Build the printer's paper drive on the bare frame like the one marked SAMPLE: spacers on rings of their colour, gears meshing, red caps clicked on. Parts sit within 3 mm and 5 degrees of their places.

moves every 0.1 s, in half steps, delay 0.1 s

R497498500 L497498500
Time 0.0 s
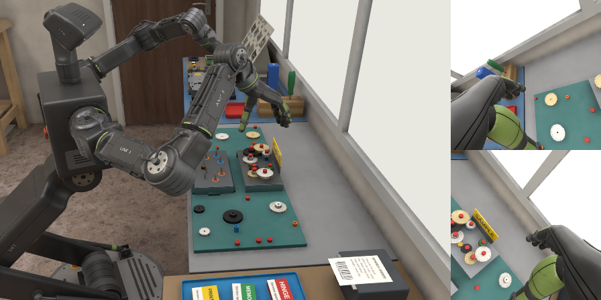C530 R526618488500600500590500543096t515488623i521606624m504606625r487607622l472604602e472616428 L500617577499600501410500456096t515512623i521394624m504394625r487393622l472396602e428592620

Lm500502500
Li498500500m500519499r500511501l500502501
Li496500500m500544485r500542494l502524507
Li495500500m501556462r502564467l506554496
Lm502542456r503552448l507562468
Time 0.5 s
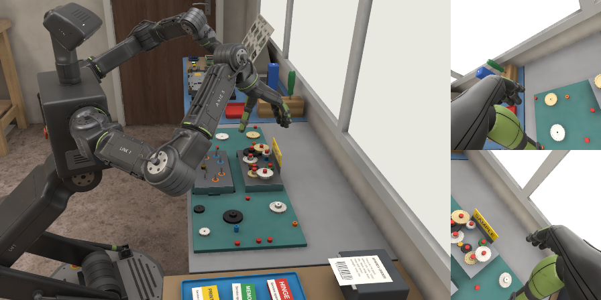C530 R526618488499600500590500543096t515488623i521606624m504606625r487607622l472604602e472616428 L500617577499600501410500456086t515512623i518395624m504427618r487421620l473410608e429592619

Li498500500m502519468r502524453l504538454
Lm501504487l502512463
Lm501501494l500499483
Lm500500495r500500498
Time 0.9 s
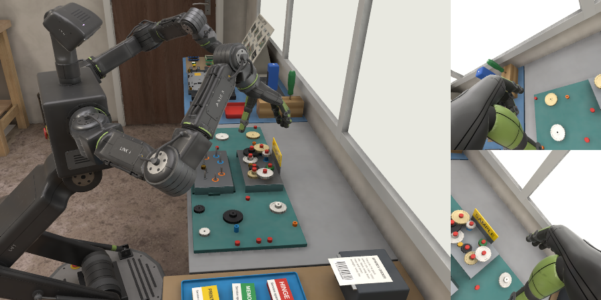C530 R526618488499600500590500543096t515488623i521606624m504606625r487607622l472604602e472616428 L500617577499600501410500456071t515512623i516395624m506456579r490460568l478461563e429592619

Rm500498500 Lr500500499
Ri498500500m500481499r500489501l500498501 Lr500500499
Ri496500500m500456485r500458494l502476507 Ll501500499
Ri495500500m502444462r502436467l506446496
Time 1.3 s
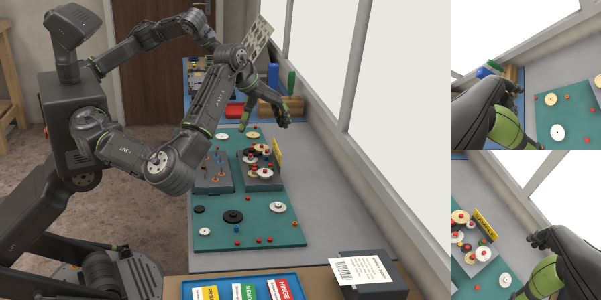C530 R526618488499600500590500543096t515488623i520606624m504595625r487600622l472603603e472616428 L500617577499600501410500456072t515512623i516395624m506457574r490460567l478461560e429592619

Rm502458456r503448447l507438468
Ri498500500m502481468r502475456l504462454
Rr501496479l502488462
Rm500499494l500500484
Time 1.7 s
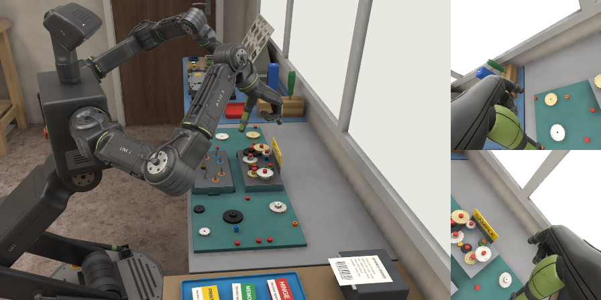C530 R526618488500600500590500543071t515488623i516604624m506544580r490539572l478538570e472616428 L500617577499600501410500456072t515512623i516395624m506457574r490460566l479461560e429592619

Rm500500495r500501495l501500495
Rl500500498 B498498495
Rr500500498 B494494482
Rr500500499 B489488465
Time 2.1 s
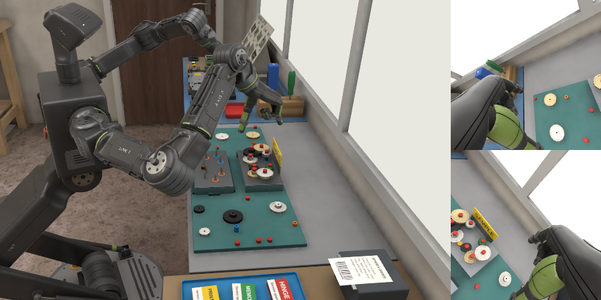C530 R526618486499600500591501542072t515488623i516605624m506543574r490540567l479539560e471616428 L501617575499600500410499457072t515512623i516395624m506457574r490460566l479461560e429592619

R495496494 B484483450
Rr500501499 B480480439
B479478435
B479479435
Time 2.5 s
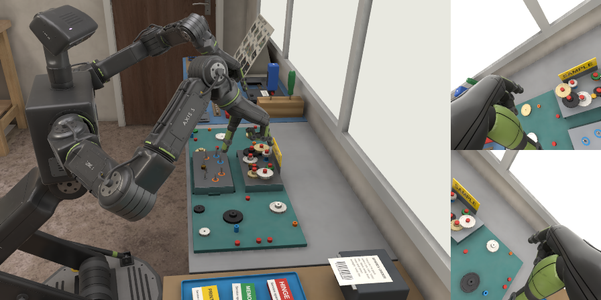C530 R514618454499600500596501527072t515488623i516605624m506543574r490540566l478539560e454616408 L503616545499600501404500472072t515512623i516394624m506457574r490460566l479461560e438592603

B481481442
B485485453
B490489468
B495495485
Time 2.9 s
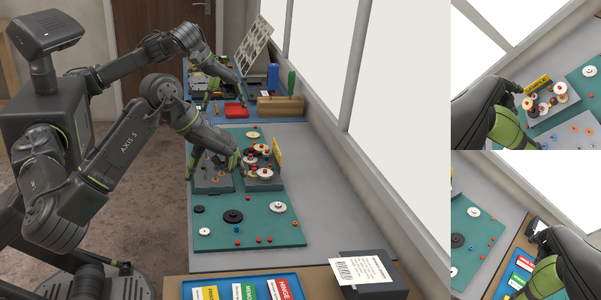C530 R496618424500600500599500512072t515488623i516605624m506543574r490540566l478539560e428616386 L500616516500600501401500487072t515512623i516395624m506457574r490460566l479461560e446592582

hold
hold
hold
hold
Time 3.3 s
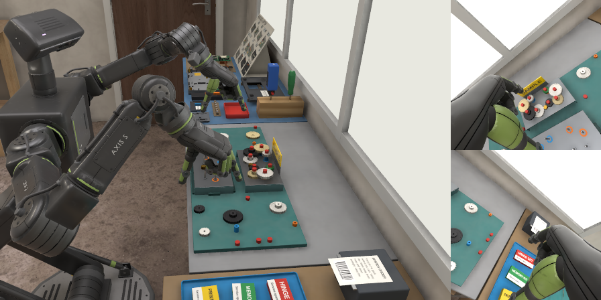C530 R495618422500600500599501510072t515488623i516605624m506543574r490540566l478539560e424616384 L500617515499600501401499489072t515512623i516395624m506457574r490460566l479461560e447592578

hold
hold
hold
hold
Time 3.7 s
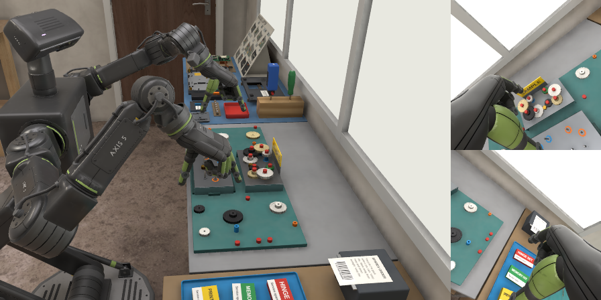C530 R495618421500600500599500510072t515488623i516605624m506543574r490540566l478539560e424616383 L500616513500600501401500489072t515512623i516395624m506457574r490460566l479461560e447592578

R507506508500498500500t500510501i500490501 L502508511500502500500t500490501i500510501
R515516514t500512501i500489501 L506518522500504500500t500488501i500511501
R529528522500496500500t500513501i500487500 L514530535t500487501i500513500
R538536529t500510497i499487490 L520538547500504500500t500490497i499513490
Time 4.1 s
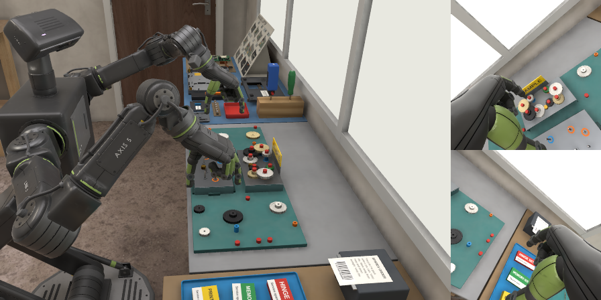C530 R497621423499600500599501511057t515498624i516595625m506543574r490540566l478539560e425617384 L501619516499600501400500491056t515502624i516405625m506457574r490460566l479461560e447594580

R543542532500496500500t500511491i500486484 L523542552t500489491i500514484
R542542534t501513483i501488484 L522542554498504499500t501487483i501512484
R542542534500496497500t501509485i502490491 L520542553498504499500t501491485i502510491
R543540532500496497500t501511490i502490497 L520542553500504500500t501489490i502510497
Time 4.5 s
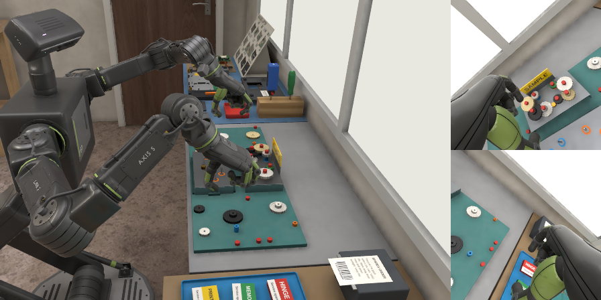C530 R507630430499600500599501514032t516513613i516578609m506543574r490540566l478539560e430619387 L506629528500600501400500493032t516487613i516422609m506457574r490460566l479461560e447601589

R543540532500496500500t500511497i501489500 L522544551500504500500t500489497i501511500
R545542534500496500500t501512499i500495500 L523544552t501488499i500505500
R545542534t500505500i499500500 L522544554500504500500t500495500i499500500e488526536
R545542534501496498500t500501499i501496498m500500499r500500499l501500499 L522542554t500499499i501504498m500500499r500499499l500500499e486526535
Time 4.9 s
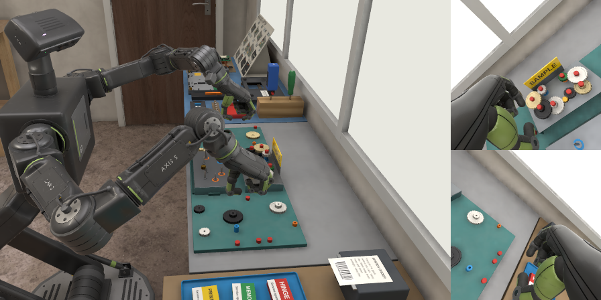C530 R517640437499600500598501517015t517526607i517567608m506543574r490540566l478539560e437622391 L511639539499600501400499496015t517474607i517433608m506457574r490460566l479461560e445608598

R543540532t500497500i500498500m500500501r500500499l501500500 L522542554498504499500t500503500i501502500m500500501r500499500l500501500e485524534
R542542534498496499500t500501500m500500501r500499500 L522544554498504499500t500499500i500502500l500500501e488530529
R542540534498496499500t500503499i500497499m500500501r499500500 L522542554500504500500t500497499i500503499m500500501l501500500e488530526
R545542534t501511496i502490495m500500497r500501498l500501498 L522542551t501489496i501510496m500500497r500500497l500499498
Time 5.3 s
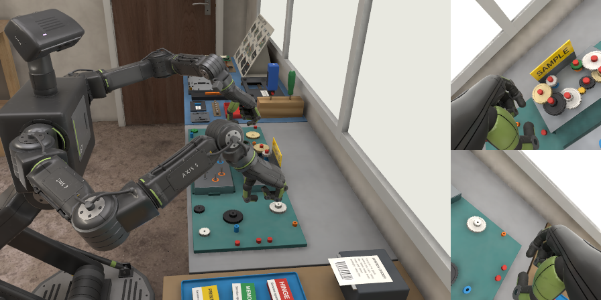C530 R527649444499600500598501520014t517526607i517566608m506543574r490540566l479539560e444625397 L516649550499600500400499499014t517474607i518434607m506457575r490459566l479461560e442614605

R543544532500496500500t500502499i500497499m500500499r500501500l500501500 L522544551500504500500t500497499i500503499m500500499r500500499l500500499
R543540532t500499501i499503502m500501501r500500501e528512536 L523544552t500501501i499497502r500501500l500500501
R543542532500496497500l500499501e528508536 L520544553500504497500i499494503m500500502r500500502l500500501
R543542532500496497500 L520546553500504497500r500500501
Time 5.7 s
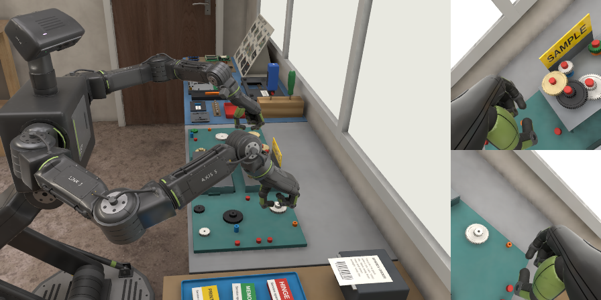C530 R537659451499600500597501523009t517529605i518563607m506543574r490540566l479540559e450628405 L522659561499600501400499502008t517470605i518437607m506457573r490460565l479461559e440620610

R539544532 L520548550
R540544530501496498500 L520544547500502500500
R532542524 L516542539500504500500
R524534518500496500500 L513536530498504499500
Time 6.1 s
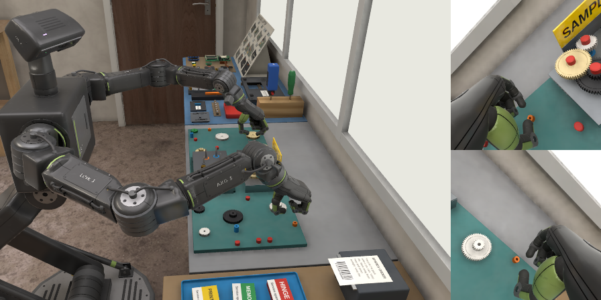C530 R545668456499600500597501526012t517528606i517565608m506544575r490540566l478539560e456631414 L526668570499600501400499504011t517472606i518435608m506457574r490460566l478461559e437625613

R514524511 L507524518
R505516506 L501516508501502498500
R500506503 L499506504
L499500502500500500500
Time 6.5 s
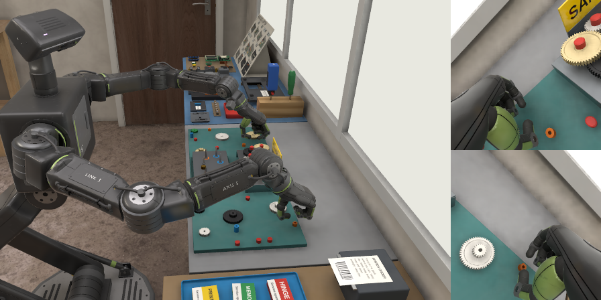C530 R549675459499600500596501527012t517528606i517565608m506544575r490540566l478539560e458633419 L528674575500600500400500506011t517472606i518435608m506457574r490460566l478461559e437629613

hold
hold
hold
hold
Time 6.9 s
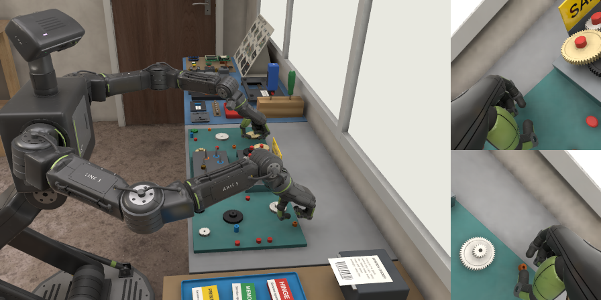C530 R549675459499600500596501527012t517528606i517565608m506544575r490540566l478539560e459634419 L528675575500600500400500506011t517472606i518435608m506457574r490460566l478461559e437629613

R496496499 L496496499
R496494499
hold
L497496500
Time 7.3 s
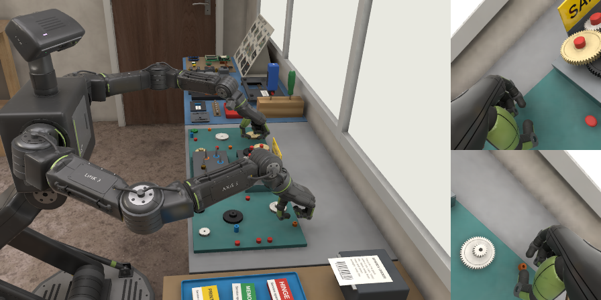C530 R549675459499600500596501527012t517528606i517565608m506544575r490540566l478539560e458634419 L528675575500600500400500507011t517472606i518435608m506457574r490460566l478461559e436629614

hold
hold
L486490495500484500500
L473484490500468500500e498486503
L456482482500462500500e495484506
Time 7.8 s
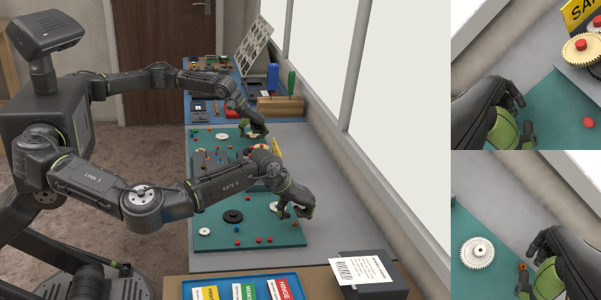C530 R549675459499600500596501527012t517528606i517565608m506544575r490540566l478539560e458634419 L526673574500600500400500498011t517472606i518435608m506457574r490460566l478461559e436628614

L442482477500462500500e494482508
L434488475500462500500e498490503
L434492475500460500500
L441502476502460501500
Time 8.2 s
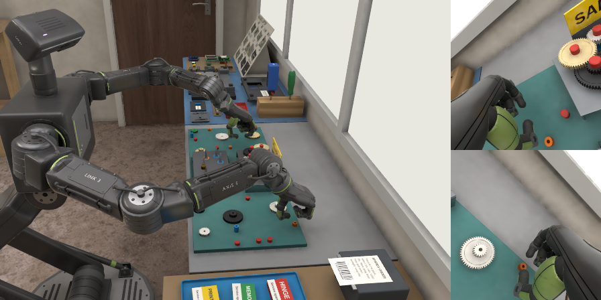C530 R549675459499600500596501527012t517528606i517565608m506544575r490540566l478539560e458634419 L514670569501600500405501470011t517472606i518435608m506457574r490460566l478461559e435625616

L453510480500462503500
L471514488500466503500
L485514494500470503500
L494508498500482500500
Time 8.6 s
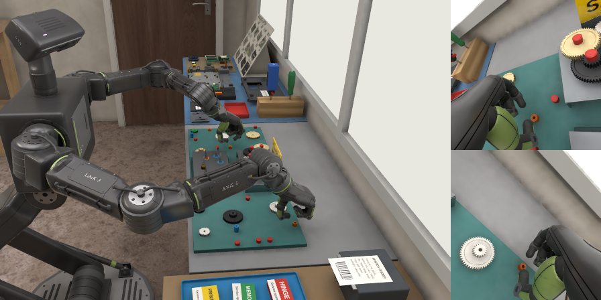C530 R549675459499600500596501527012t517528606i517565608m506544575r490540566l478539560e458634419 L506673566500600500416500445011t517472606i518435608m506457574r490460566l478461559e437626613

L497500500500494500500
L497498500
hold
hold
R500500497 L497502500
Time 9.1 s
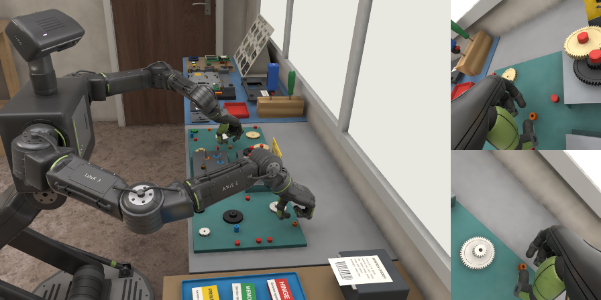C530 R549675459499600500596501527012t517528606i517565608m506544575r490540566l478539560e458634419 L505673566500600500419500441011t517472606i518435608m506457574r490460566l478461559e438627612

R502504494 L497506500
R501510496 L499514502
R498516499 L499518502
R499516502 L497520500
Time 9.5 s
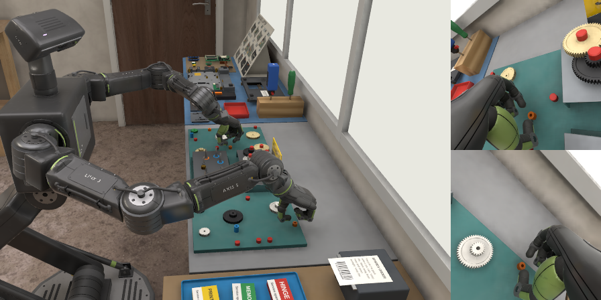C530 R549676458499600500596501527012t517528606i517565608m506544575r490540566l478539560e458634419 L505675566500600501419500441011t517472606i518435608m506457574r490460566l478461559e438628612

R499512502 L497516500
R497506500 L499508502
R497502500 L499502502
R497500500 L497500500
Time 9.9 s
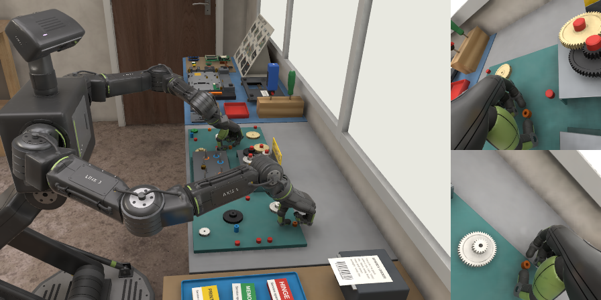C530 R549679458499600500596501527012t517528606i517565608m506544575r490540566l478539560e458636419 L505679566500600501419500441011t517472606i518435608m506457574r490460566l478461559e438630612

R497500500 L497502500
R497500500
R497500500 L497500500
R499500502 L497502500
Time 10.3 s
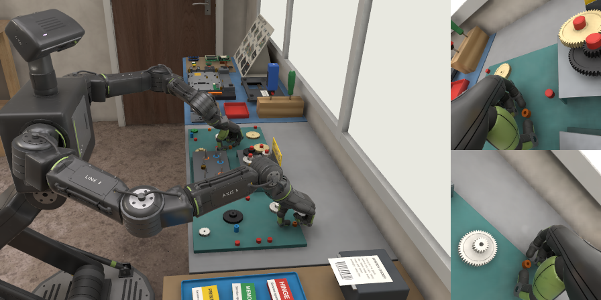C530 R549680458499600500596501527012t517528606i517565608m506544575r490540566l478539560e458636419 L505679566500600501419500441011t517472606i518435608m506457574r490460566l478461559e438630612

R499500502
R497500500
hold
hold
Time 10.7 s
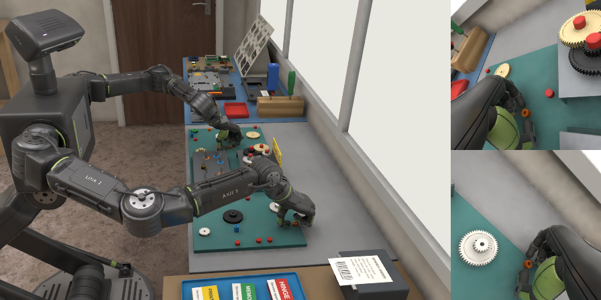C530 R549680458499600500596501527012t517528606i517565608m506544575r490540566l478539560e458636419 L505680566500600501419501441011t517472606i518435607m506457574r490460566l478461559e438630612

Li499499501
hold
R499498502
R499500502
hold
R497502500
hold
Li499498501
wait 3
R500498500 L500498500
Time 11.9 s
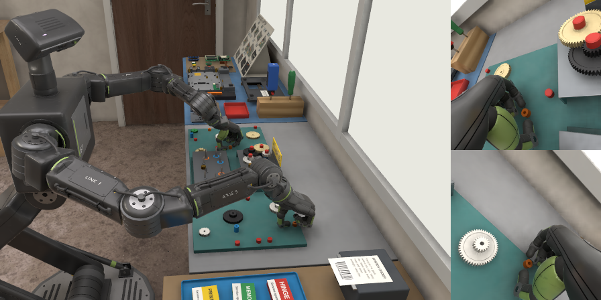C530 R549681458499600500596501527012t517528606i517565607m506544575r490540566l478539560e458637419 L505680566500600501419501441011t517472606i517434607m506457574r490460566l478461559e438630612

R501496498t500505500i500496500 L500496500t500495500i500504501
hold
R500496497i500495500 Li501505500
Ri500495500 Li501506499
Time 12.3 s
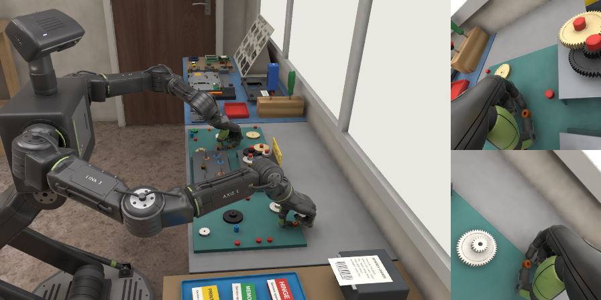C530 R550681458499600500596501527006t517532606i518562608m506544575r490540566l478539560e458636419 L506679566500600501419500441006t517468606i518437608m506457574r490460566l478461559e438630612

Rt500501500i500495500 Li501506500
Rt500502500i500495500 Lt500499500i500505500
Rt500498500i500499500 Lt501502500i500500499
Rt501501498i501498498m500500499r500500499 Lt501499499i500502498m500500499r500500499
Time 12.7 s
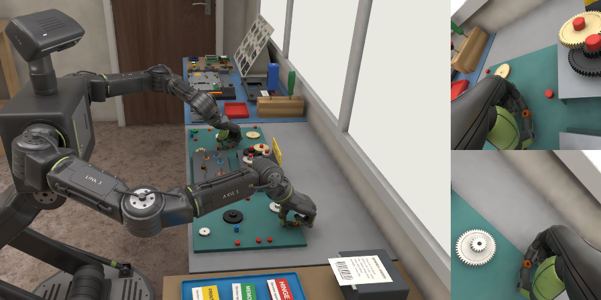C530 R550680458499600500596501527003t517533607i518558608m506544574r490540566l478539560e458636419 L506679566500600501419500441002t517467606i518442608m506457574r490460566l478461559e438630612

Rt501504497i501496497m500500497r500500497l501500497 Lt501496497i501504497m500500497r500500497l501500497
Rt501506497i501495497 Lt500494497
Rt500504499m500500497r500500497 Lt500496498m500500497r500500497
Rt500505499i501494498m500500497r500500497l501501497 Lt500495499i501506498m500500497r500500497l501499498
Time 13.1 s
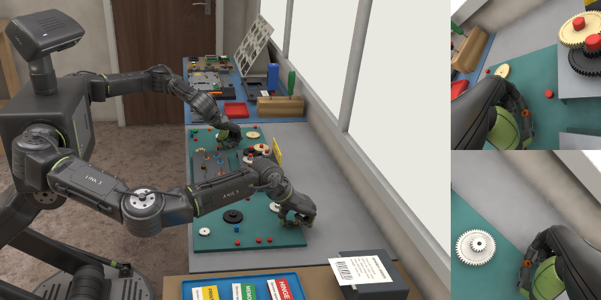C530 R550680458499600500596501527002t518534605i519558607m506544572r490540564l479539557e458636419 L506679566500600501419500441001t518466605i519443607m506457572r490460563l479461557e438630612

Rt500503499i500496498m500500497 Lm500500497l501499498
Rt500501500i500497499m500500497r500500497 Lm500500497r500500497l500500498
Rm500500497r500501498l500501498 Lt501494498i501506497m500500497r500500497l500500498
L497496500
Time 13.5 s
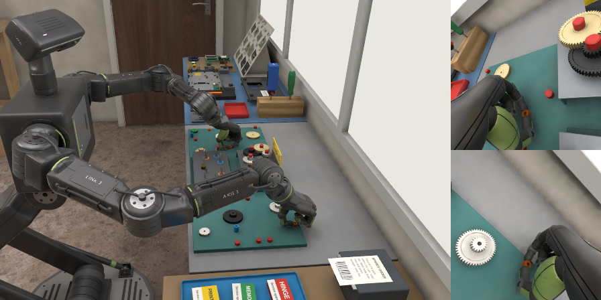C530 R550680458499600500596501527002t518534606i518558608m506544568r490540561l479540554e458636419 L506679566500600501419500441001t517466606i519443608m506457568r490460560l479460554e438630612

Rt500502499 L498486499500498500500m500500497r500499497l500499498
L495474494500496500500
Rr500501499 L482460477500492500500
L468452459500490500500m500499498r500499499l500499499
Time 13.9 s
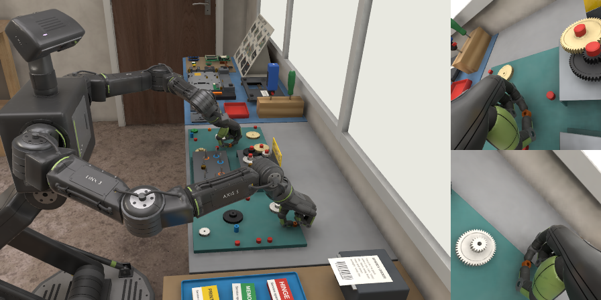C530 R550680458499600500596501527002t518534606i518558608m506544567r490541560l479541553e458636419 L505676565500600500421500439001t517466606i519443608m506457565r490459557l478459552e438629611

R497498500m500500499 L457450440500490500500
Re499500502 L449452432500490500500e527462458
Rt500503499i501495498 L444456425500490503500m500499499r499499499l500500499e528436449
Rr500501499 L444462425500490503500e524426448
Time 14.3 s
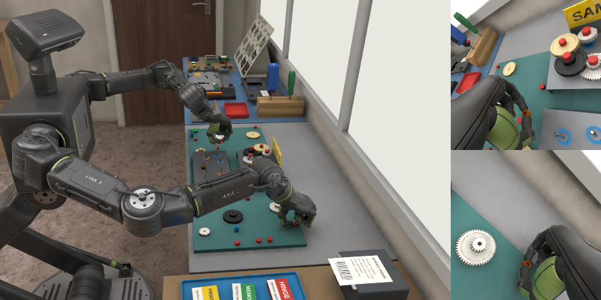C530 R550680458499600500596501527002t518534606i518558608m506544566r490541559l479541553e458636419 L496666551500600500426500433001t517466606i519443608m506456563r490458557l478458551e443624605

Rt500504499m500500499l500501499 L450474433499490502500e519432444
L459484444500490500500e513444452
Rr499500499 L472498464e509464462
Rt501504498m500501499 L483506482499496502500e504480478
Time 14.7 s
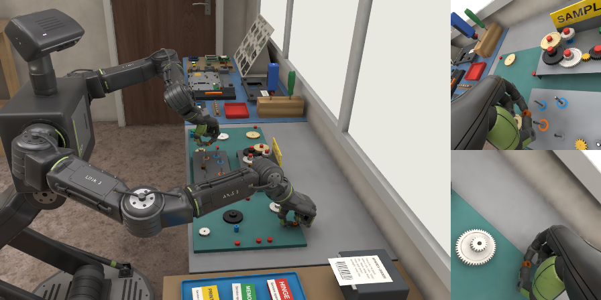C530 R550680458499600500596501527002t517534606i519557608m506544565r490542558l478541552e458636419 L486661538500600500430501428002t517466606i519443608m506455563r490458556l478458551e447609593

Rr500501499 L492506494
Rr500501499l500500499
Ri501495497m500500499
Rt500505498r500500499
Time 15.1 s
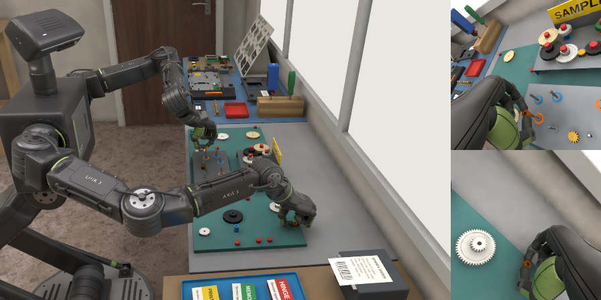C530 R550680458499600500596501527002t518534606i519557608m506545564r490543557l478542552e458636419 L485662536500600500431500427002t517466606i519443608m506455563r490458556l478458551e448607591

Rm500500499
hold
L498498503
L499500504
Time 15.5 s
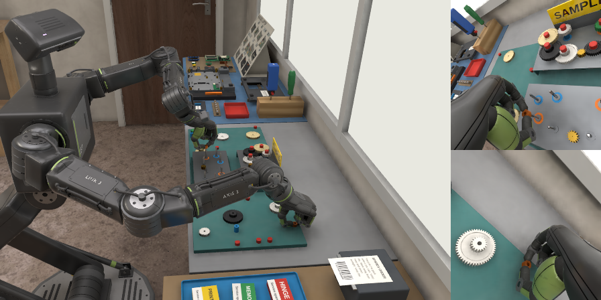C530 R550681458499600500596501527002t517534606i519557608m506545563r490543556l478541551e458636419 L485662536499600500431500427002t517466606i519443608m506455563r490458556l478458551e448607591

hold
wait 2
L498498503
L499500504e497488500
L499502504e497482498
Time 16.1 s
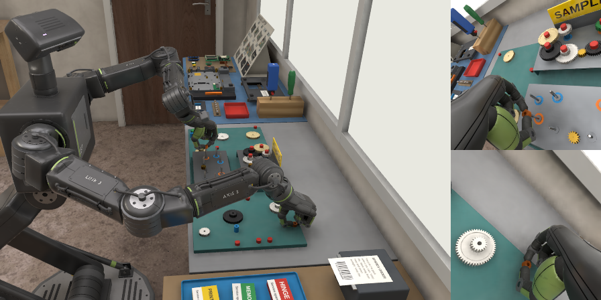C530 R550681458499600500596501527002t517534606i519557608m506545563r490543556l478541551e458636419 L485663536499600500431499427002t517466606i519443608m506455563r490458556l478458551e448607591

L499504502e498486496
L497506500e498488496
L499508502e499490494
hold
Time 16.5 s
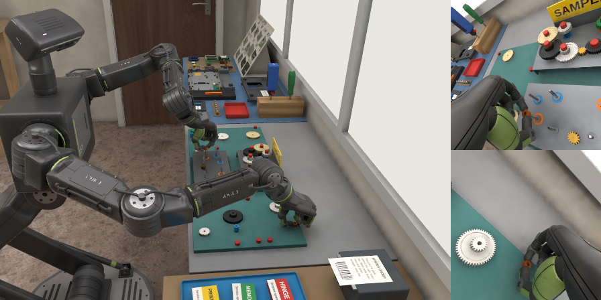C530 R550681458499600500596501527002t517534606i519557608m506545563r490543556l478541551e458636419 L485664537499600500431499427002t517466606i519443608m506455563r490458556l478458551e447604591

hold
hold
L498512503
L498524503
